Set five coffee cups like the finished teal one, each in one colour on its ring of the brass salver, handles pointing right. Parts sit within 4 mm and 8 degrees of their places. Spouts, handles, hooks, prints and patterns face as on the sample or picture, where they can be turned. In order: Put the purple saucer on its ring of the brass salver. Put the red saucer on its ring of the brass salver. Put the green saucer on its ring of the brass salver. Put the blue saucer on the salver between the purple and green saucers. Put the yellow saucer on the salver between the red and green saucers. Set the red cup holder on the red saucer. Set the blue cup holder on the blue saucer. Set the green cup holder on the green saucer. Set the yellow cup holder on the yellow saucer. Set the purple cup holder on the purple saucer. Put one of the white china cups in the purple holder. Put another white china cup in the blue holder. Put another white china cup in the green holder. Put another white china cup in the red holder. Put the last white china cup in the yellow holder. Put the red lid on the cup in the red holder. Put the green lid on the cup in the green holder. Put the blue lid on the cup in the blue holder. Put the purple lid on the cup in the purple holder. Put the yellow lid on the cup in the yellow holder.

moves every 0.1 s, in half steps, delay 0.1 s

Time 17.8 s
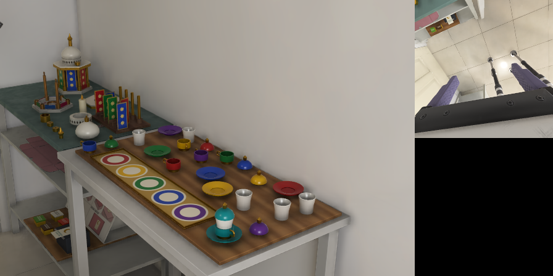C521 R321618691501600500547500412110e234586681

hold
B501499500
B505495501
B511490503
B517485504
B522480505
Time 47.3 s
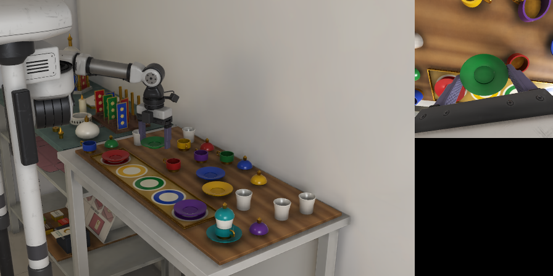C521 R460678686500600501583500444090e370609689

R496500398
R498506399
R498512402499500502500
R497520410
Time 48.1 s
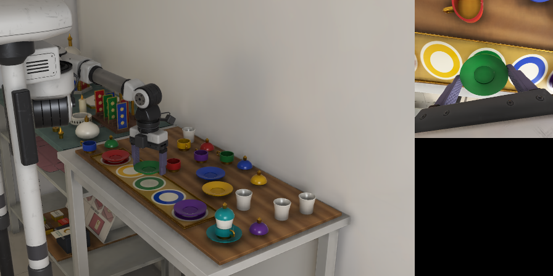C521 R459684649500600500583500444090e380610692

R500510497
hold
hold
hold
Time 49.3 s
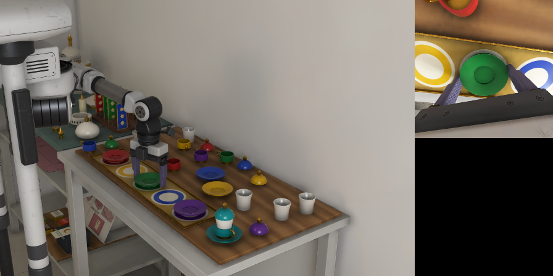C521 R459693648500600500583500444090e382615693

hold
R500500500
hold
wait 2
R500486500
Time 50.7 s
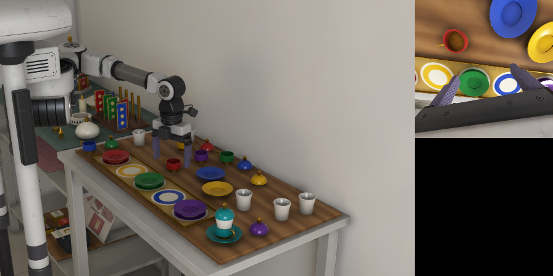C521 R479678654499600500583500444104e396608694

R599504528e580514497
R590508527e575518493
R579510524
R559512518
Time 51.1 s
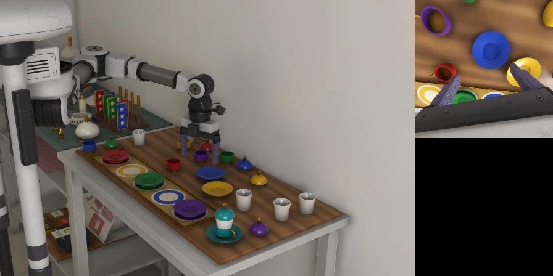C521 R499679660499600500583501444104e413611693

R537510510
R516506505
hold
R500500500
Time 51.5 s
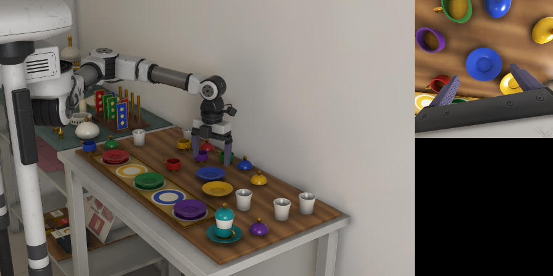C521 R506680662499600500583500444104e421612692

hold
R500502500
R500514500
R500526500
R502538501
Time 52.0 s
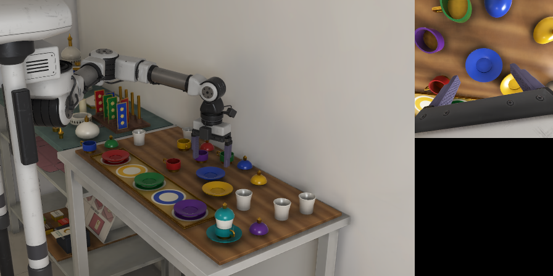C521 R506682662500600500583500444104e421613692

R502544501
R500540500
R498534499
R501522498
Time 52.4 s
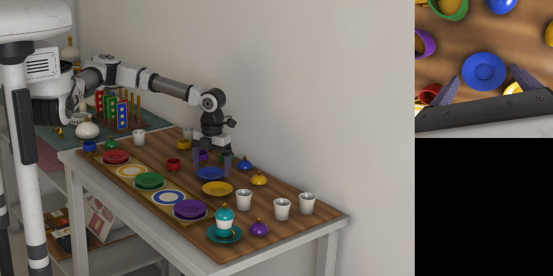C521 R506691662500600500583500444104e422617692

R500512500
R500504500
hold
R500500500500500500481
hold
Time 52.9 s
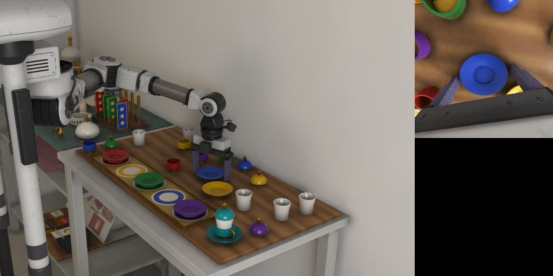C521 R506693662500600500583500444104e422618692

hold
hold
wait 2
R500500500498500499493
R500500500498500499504
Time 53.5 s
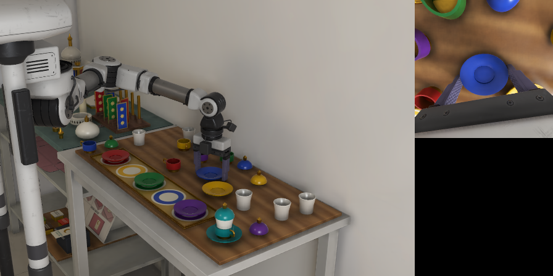C521 R506693662500600500583500444090e422618692

R500500500500500500500
hold
hold
hold
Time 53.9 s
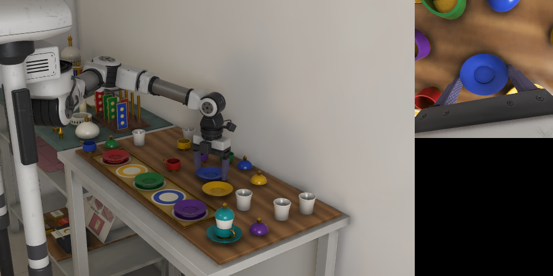C521 R506693662500600500583500444090e422619692

hold
R500486500
R500472497
R491456488
R478446476
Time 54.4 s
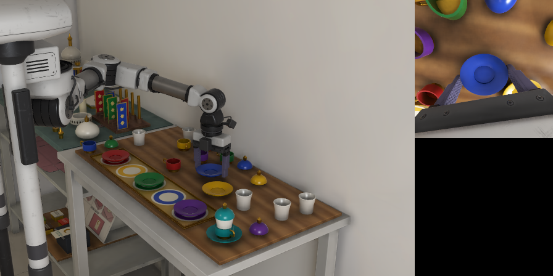C521 R506689661500600500583500444090e422617692

R461452456
R446466438
R438482426
R434492424e480494503
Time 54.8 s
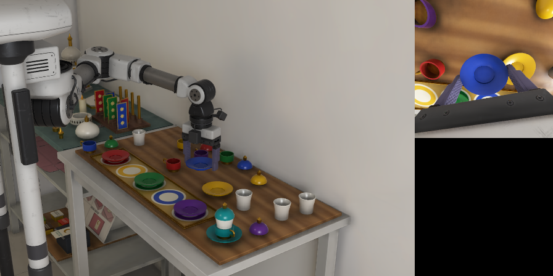C521 R497680650500600500583500444090e417611692

R433500423e486502502
R434504424e490504503
R441512432
R450520440
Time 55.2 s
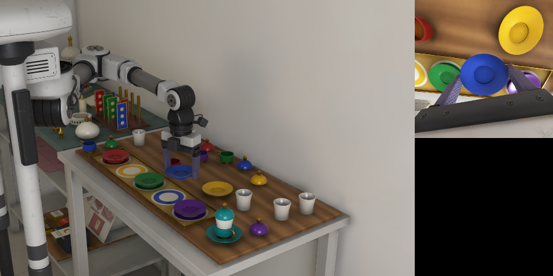C521 R482680634500600500583500444090e414610693

R463524455
R476522472
R490514487
R498508496
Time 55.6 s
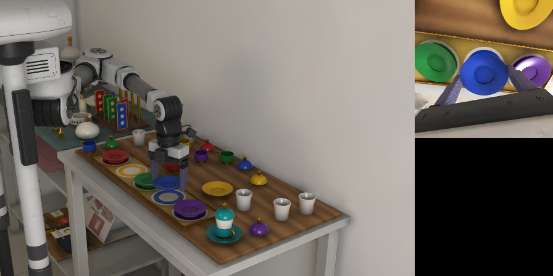C521 R475685626500600500583500444090e416612693

R500504500
hold
hold
hold
R502512501
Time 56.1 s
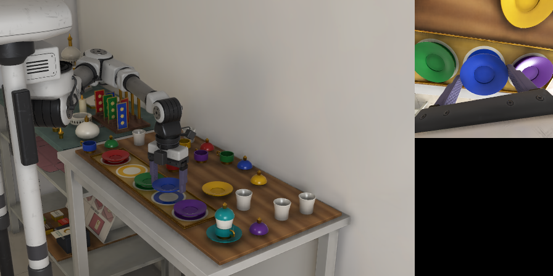C521 R475686625500600500583500444090e416613693

R503524502
R502528501
R500524500
R500518500
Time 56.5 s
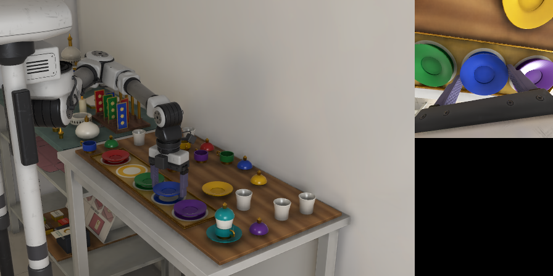C521 R475690626500600500583500444090e416615693

R500508500501500498510
R500502500500500500509
hold
hold
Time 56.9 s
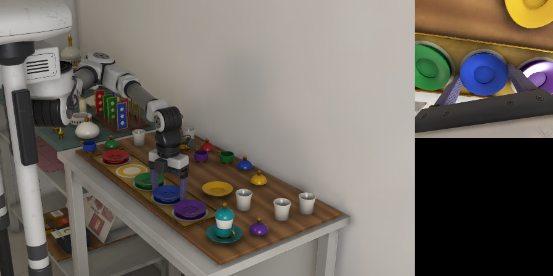C521 R475692626500600500583500444090e417616693

hold
hold
hold
hold
R500488500
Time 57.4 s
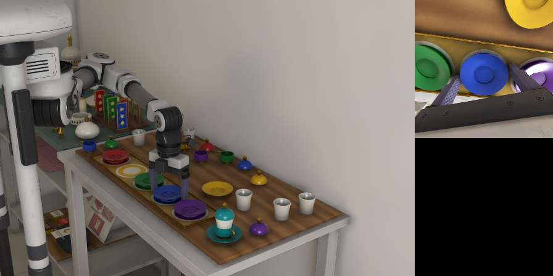C521 R475692626500600500583500444099e417616693

R502472501
R514454505
R531444508500500500505
R555452513e528484493
